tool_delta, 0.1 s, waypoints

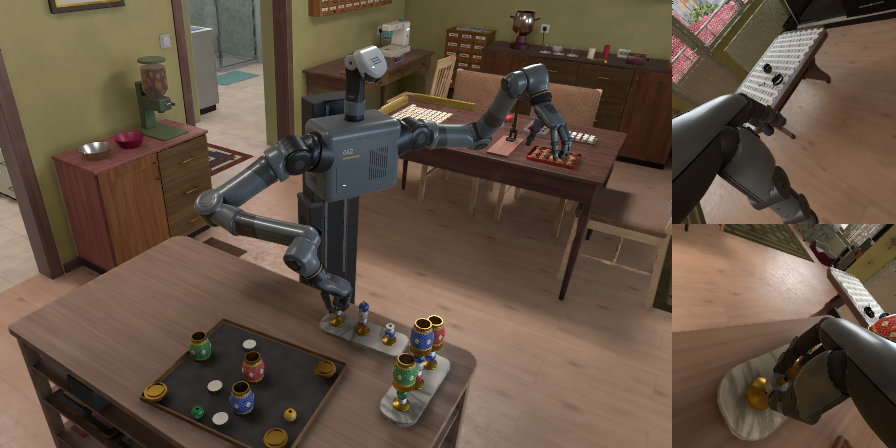R 20 950 1203, 0 100 0, 100 0 5, 7, tips 17 31 123, 25 64 124, 6 45 64, -14 43 56. L 653 575 1534, 0 100 0, -49 0 87, 96, tips 17 13 122, 29 -106 123, 6 -107 125, -18 -107 121. Camera 1020, 1 49 87, 100 -2 0

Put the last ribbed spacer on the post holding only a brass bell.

R500500518500500501493t502512497i499489497m500500500r500499500 L500500500500500500500
